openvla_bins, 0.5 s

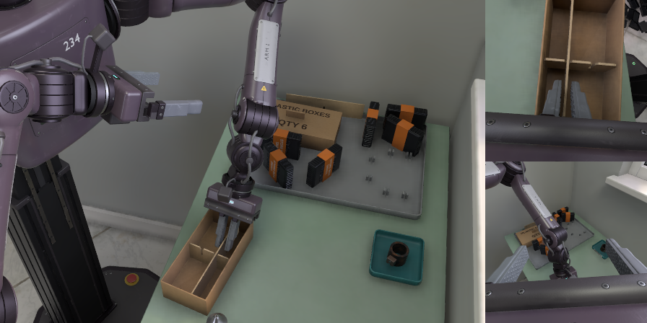R -113 -111 910, 73 -9 68, 63 45 -63, 110. L -40 176 1232, -21 93 31, -90 -31 30, 13. Base. Camera 1052, 0 -70 -72

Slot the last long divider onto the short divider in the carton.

128 128 128 128 128 128 255 145 66 107 128 109 105 60 128 128 128
